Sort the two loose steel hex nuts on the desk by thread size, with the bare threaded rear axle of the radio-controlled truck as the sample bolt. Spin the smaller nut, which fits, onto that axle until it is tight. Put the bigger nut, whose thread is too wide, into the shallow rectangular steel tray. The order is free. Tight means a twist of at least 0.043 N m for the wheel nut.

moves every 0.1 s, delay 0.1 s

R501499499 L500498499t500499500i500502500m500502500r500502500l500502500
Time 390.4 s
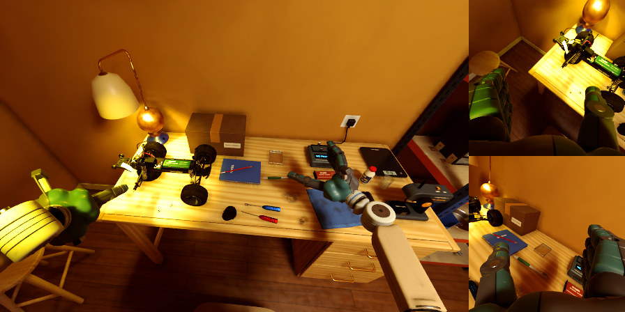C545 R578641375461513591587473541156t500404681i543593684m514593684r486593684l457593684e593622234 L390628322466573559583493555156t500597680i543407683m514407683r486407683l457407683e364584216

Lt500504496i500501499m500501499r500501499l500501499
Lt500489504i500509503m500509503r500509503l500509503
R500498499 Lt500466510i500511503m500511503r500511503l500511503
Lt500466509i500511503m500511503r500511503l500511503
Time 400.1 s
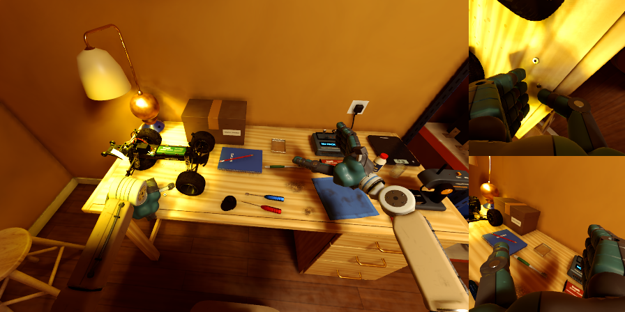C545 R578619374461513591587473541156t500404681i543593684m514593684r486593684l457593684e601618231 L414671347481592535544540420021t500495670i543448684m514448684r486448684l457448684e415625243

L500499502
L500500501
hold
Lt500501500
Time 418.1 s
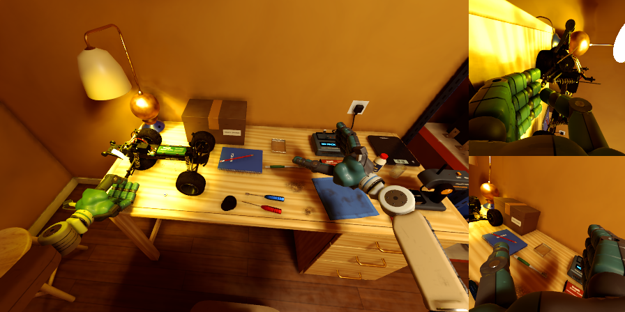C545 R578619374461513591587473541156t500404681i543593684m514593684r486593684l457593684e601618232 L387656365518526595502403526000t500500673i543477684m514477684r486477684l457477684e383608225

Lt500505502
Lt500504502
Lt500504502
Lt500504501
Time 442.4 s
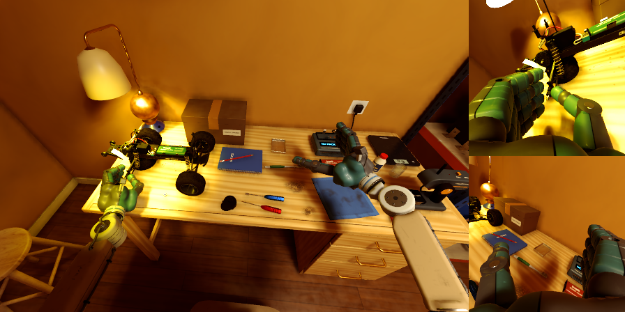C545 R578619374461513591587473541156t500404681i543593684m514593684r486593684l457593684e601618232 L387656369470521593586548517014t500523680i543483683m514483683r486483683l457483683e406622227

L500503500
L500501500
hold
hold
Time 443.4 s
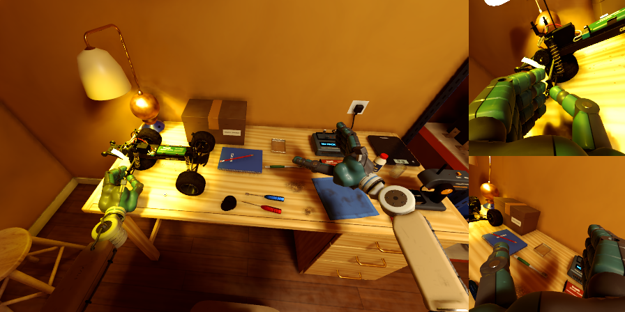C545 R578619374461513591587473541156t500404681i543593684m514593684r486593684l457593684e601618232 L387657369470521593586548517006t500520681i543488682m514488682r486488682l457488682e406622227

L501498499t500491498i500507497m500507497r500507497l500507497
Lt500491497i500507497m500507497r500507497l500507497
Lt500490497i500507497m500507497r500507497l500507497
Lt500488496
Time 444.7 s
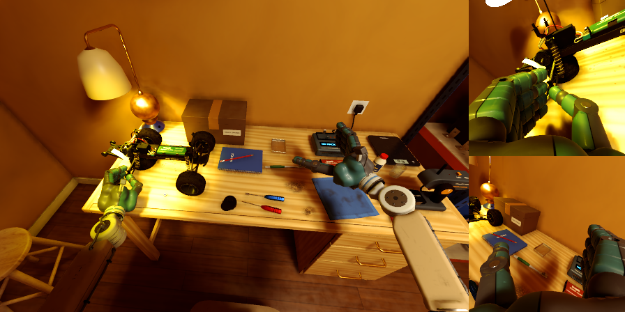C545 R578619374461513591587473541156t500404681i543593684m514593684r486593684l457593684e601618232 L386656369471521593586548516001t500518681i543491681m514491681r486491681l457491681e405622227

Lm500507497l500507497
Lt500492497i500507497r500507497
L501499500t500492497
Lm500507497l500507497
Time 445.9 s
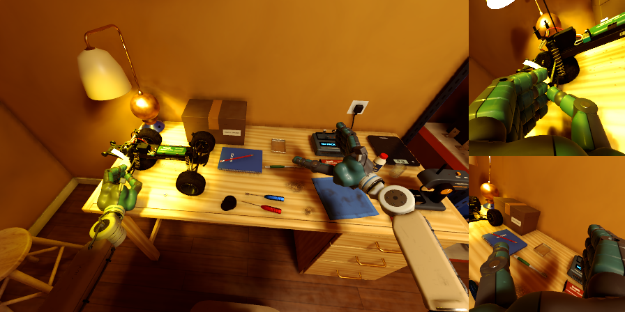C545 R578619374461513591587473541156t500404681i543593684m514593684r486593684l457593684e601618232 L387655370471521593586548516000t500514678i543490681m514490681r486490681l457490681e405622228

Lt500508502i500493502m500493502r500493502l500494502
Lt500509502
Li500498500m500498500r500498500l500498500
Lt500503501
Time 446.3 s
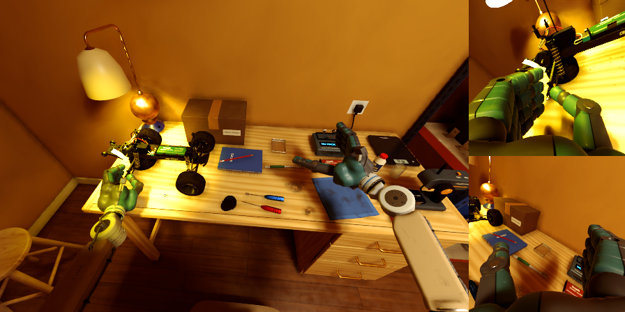C545 R578619374461513591587473541156t500404681i543593684m514593684r486593684l457593684e601618232 L387655369470521593586548517013t500521680i543482684m514482684r486482684l457482684e406622227

Lt500500501i500501500m500501500r500501500l500501500
Lt500499500
hold
Lt500499500
hold
L500500499t500499500
L500503499
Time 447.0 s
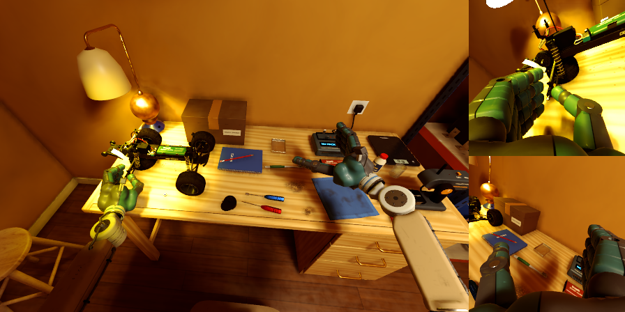C545 R578619374461513591587473541156t500404681i543593684m514593684r486593684l457593684e601618232 L387655369470521593586548517015t500523681i543483684m514483684r486483684l457483684e405622227

L501503499
L500501499
hold
hold
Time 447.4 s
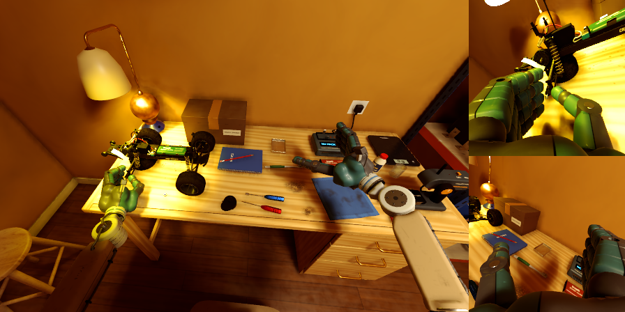C545 R578619374461513591587473541156t500404681i543593684m514593684r486593684l457593684e601618232 L387657369470521593586548517015t500523681i543483684m514483684r486483684l457483684e406622227

hold
Lt500494500i500507497m500507497r500507497l500507497
hold
Lt500494499i500507497m500507497r500507497l500507497
Lt500493499i500507497m500507497r500507497l500507497
Li500507497m500507497r500507497l500507497
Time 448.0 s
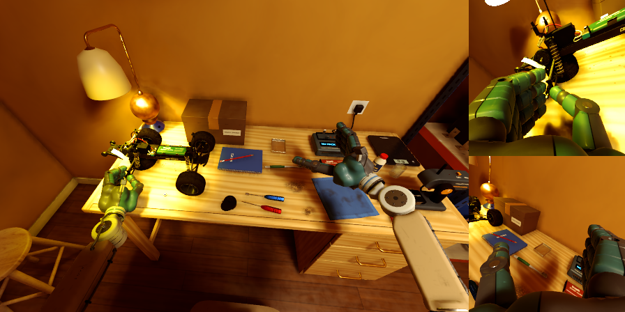C545 R578619374461513591587473541156t500404681i543593684m514593684r486593684l457593684e601618232 L387657369470521593586548517006t500520681i543488681m514488681r486488681l457488681e406622227

Li500507497m500507497r500507497l500507497
Lt500493499
Lt500492498
Lt500491497r500506497
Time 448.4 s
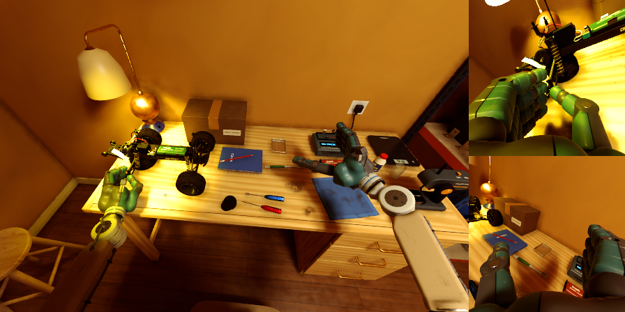C545 R578619374461513591587473541156t500404681i543593684m514593684r486593684l457593684e601618232 L386657369471521593586548516004t500520682i543490681m514490681r486490681l457490681e406622228

Lt500489497i500506498m500506498l500506498
Lt500488496
Lr500506498
hold
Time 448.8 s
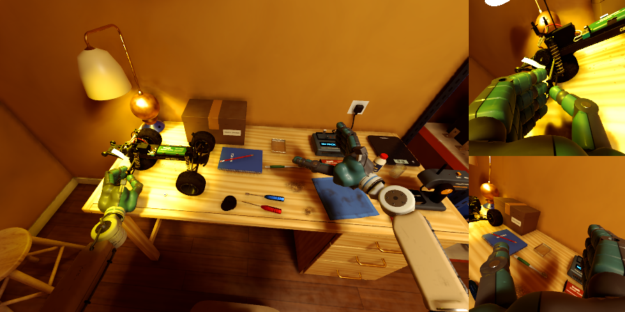C545 R578619374461513591587473541156t500404681i543593684m514593684r486593684l457593684e601618232 L386657369471521593586548516003t500519682i543490681m514490681r486490681l457490681e406622227

Li500507497m500507497r500507497l500507497
L501498500
L501497500
L501496500
L501495500
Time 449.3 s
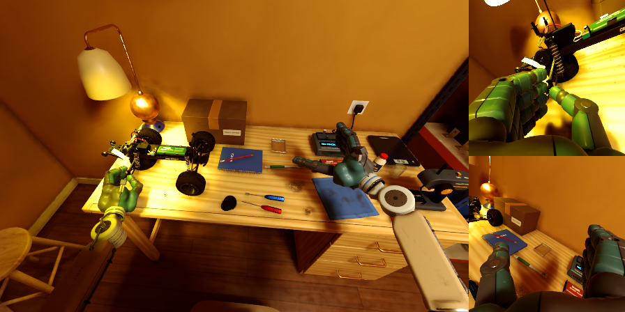C545 R578619374461513591587473541156t500404681i543593684m514593684r486593684l457593684e601618232 L386657369471521593586548516003t500519682i543490681m514490681r486490681l457490681e406622227

L501495500t500490496
L501494500r500507497
Li500507497m500507497l500507497
Lr500507497
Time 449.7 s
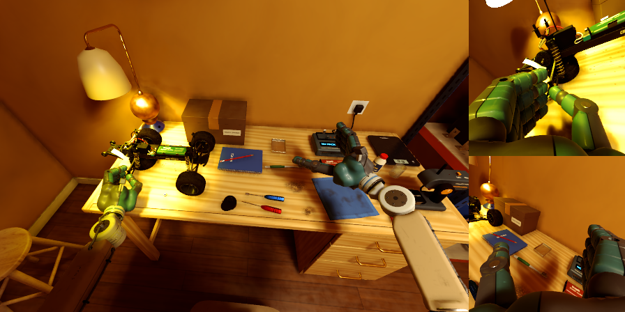C545 R578619374461513591587473541156t500404681i543593684m514593684r486593684l457593684e601618232 L386655369471521593586548516000t500517681i543492680m514492680r486492680l457492680e405622227

Li500506497m500506497l500506497
hold
Lt500494497i500506498m500506498r500506498l500506498
Lt500494498i500505499m500505499l500505499
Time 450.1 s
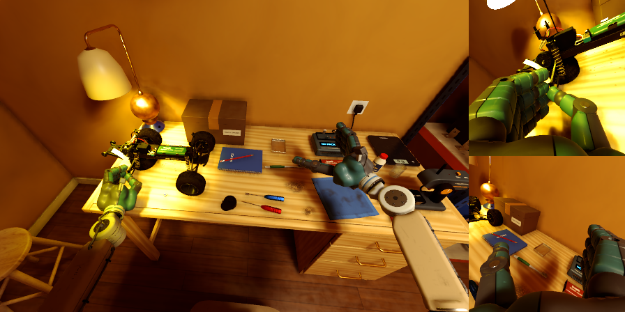C545 R578619374461513591587473541156t500404681i543593684m514593684r486593684l457593684e601618232 L386655370471520593586549516000t500513679i543494679m514494679r486494679l457494679e405622228

Lt500494498r500505499
Lt500505500i500494502m500494502r500494502l500494502
hold
Lt500505499
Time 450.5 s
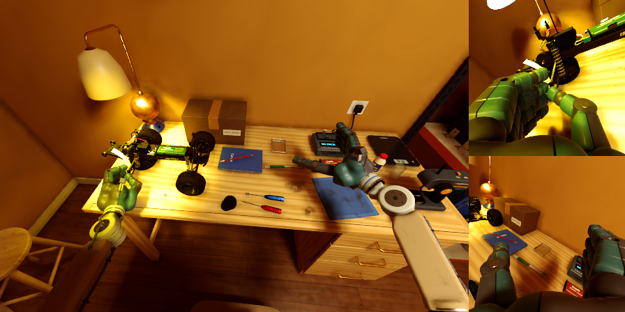C545 R578619374461513591587473541156t500404681i543593684m514593684r486593684l457593684e601618232 L386655370471520593586549516000t500514679i543491681m514491681r486491681l457491681e405622228

Lt500506500i500495501m500495501r500495501l500495501
Lt500507501i500496501m500496501r500496501l500496501
Lt500510502i500496500m500496500r500496500l500496500
Lt500508502i500496501m500496501r500496501l500496501
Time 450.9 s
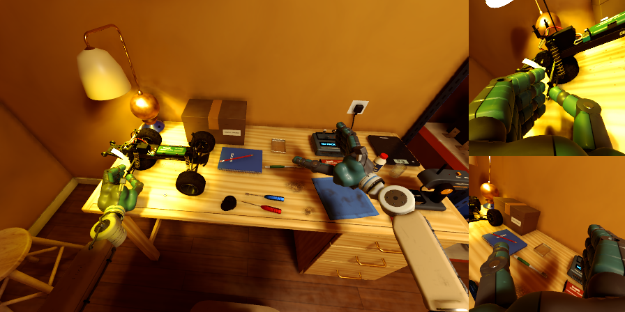C545 R578619374461513591587473541156t500404681i543593684m514593684r486593684l457593684e601618232 L387655369470521593586548517009t500520679i543485682m514485682r486485682l457485682e405622227

Lt500504502
Lt500500501i500499501m500499501r500499501l500499501
hold
Lt500498500
Lt500498500
hold
L500499499
L500502499
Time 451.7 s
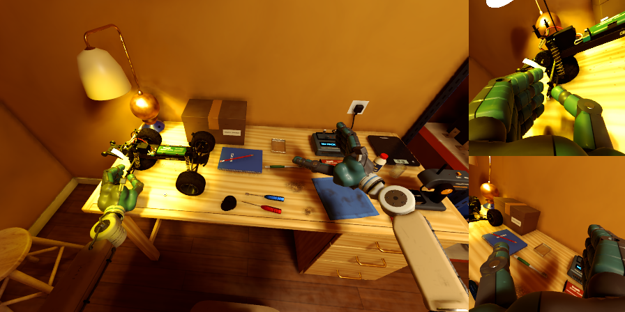C545 R578619374461513591587473541156t500404681i543593684m514593684r486593684l457593684e601618232 L387655369470521593586548517015t500523680i543483683m514483683r486483683l457483683e405622227

L501504499
hold
hold
Lt500498500i500502500m500502500r500502500l500502500
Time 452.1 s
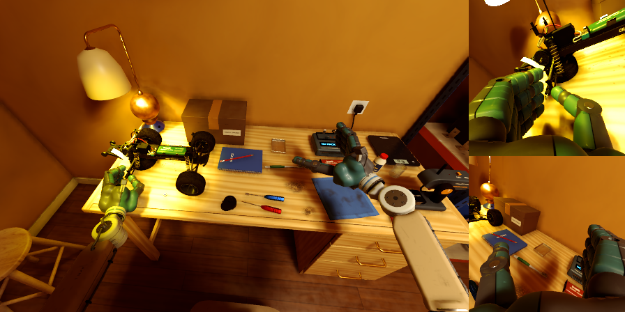C545 R578619374461513591587473541156t500404681i543593684m514593684r486593684l457593684e601618232 L387657369471521593586548517014t500523680i543483683m514483683r486483683l457483683e406622227

Lt500494500i500507497m500507497r500507497l500507497
Lt500494500i500507497m500507497r500507497l500507497
Lt500494499i500507497m500507497r500507497l500507497
L500499499t500493500i500506498m500506498r500506498l500506498
Lt500493499i500506498m500506498r500506498l500506498
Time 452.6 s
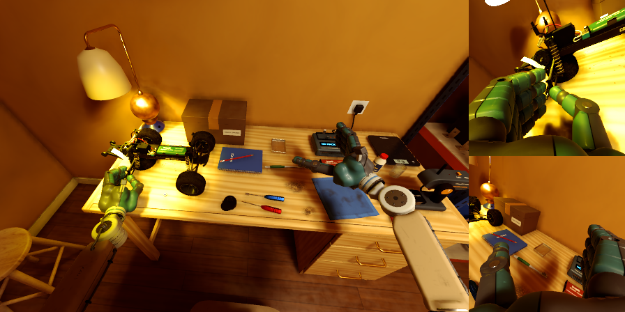C545 R578619374461513591587473541156t500404681i543593684m514593684r486593684l457593684e601618232 L387657369470521593586548517005t500519681i543488681m514488681r486488681l457488681e406622227

Li500506498m500506498r500506498l500506498
Lt500491497i500506497m500506497r500507497l500506497
Lt500489496i500507497m500507497l500507497
hold
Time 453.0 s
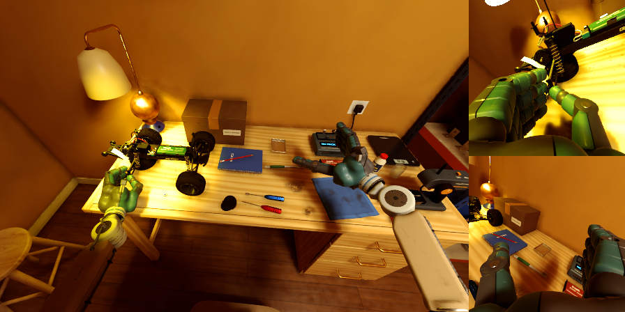C545 R578619374461513591587473541156t500404681i543593684m514593684r486593684l457593684e601618232 L387657369471521593586548516004t500519682i543490681m514490681r486489681l457490681e406622227

hold
L501497500
L501496500
L501496500
L501495500
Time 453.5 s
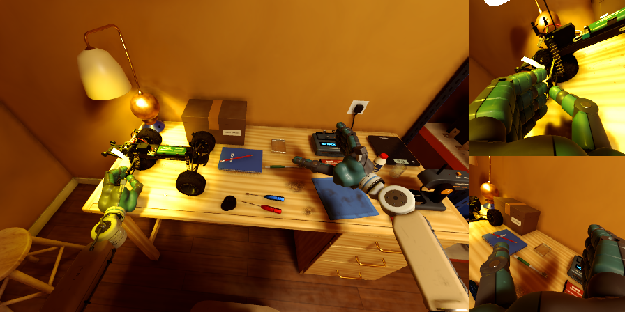C545 R578619374461513591587473541156t500404681i543593684m514593684r486593684l457593684e601618232 L387657369471521593586548516003t500519681i543490681m514490681r486490681l457490681e406622227

L501494500t500490496
hold
Li500506498m500506498r500506498l500506498
Li500506498m500506498r500506498l500506498
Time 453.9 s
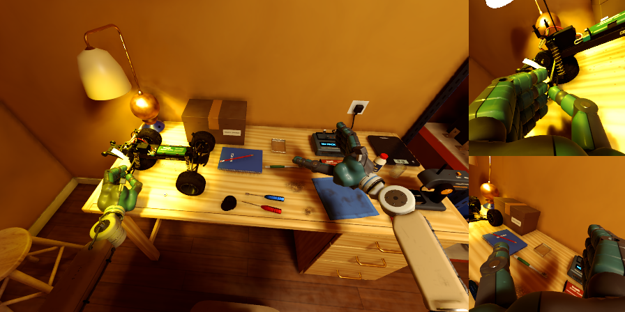C545 R578619374461513591587473541156t500404681i543593684m514593684r486593684l457593684e601618232 L387655370471521593586548516000t500516680i543491680m514491680r486491680l457491680e405622227

hold
Lt500493498i500506498m500506498r500506498l500506498
L501500499t500493497
Lt500492497i500506497m500506497r500506497l500506497
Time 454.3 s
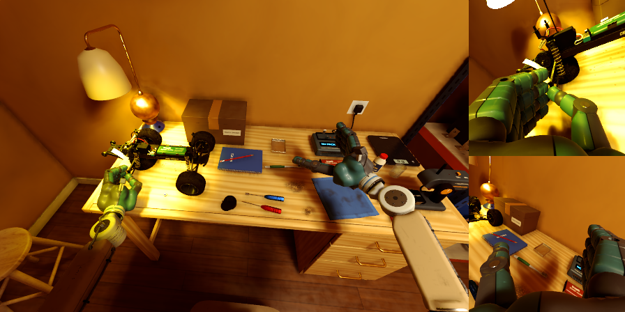C545 R578619374461513591587473541156t500404681i543593684m514593684r486593684l457593684e601618232 L386655370471520593586549516000t500514679i543493680m514493680r486493680l457493680e405622228

Li500507497m500507497r500507497l500507497
Lt500504499i500497500m500497500r500497500l500497500
Li500497500m500497500r500497500l500497500
Lt500504499i500497500m500497500r500497500l500497500
